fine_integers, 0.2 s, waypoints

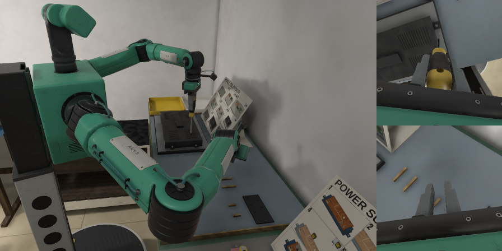R 587 -348 138, 62 36 -70, 50 -87 0, 18. L 543 -61 256, 1 -1 -100, -73 -68 0, 32. Base. Camera -5 -965 684, 45 77 -45, 87 -49 3
58691,-34801,13815,-26286,-7025,-11063,1801,54268,-6071,25649,28774,-12507,128,3239,0,0,0

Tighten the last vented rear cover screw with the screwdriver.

58708,-34803,13794,-26291,-7025,-11061,1801,52088,-5181,25663,30742,-6390,120,0,3,-13,-3
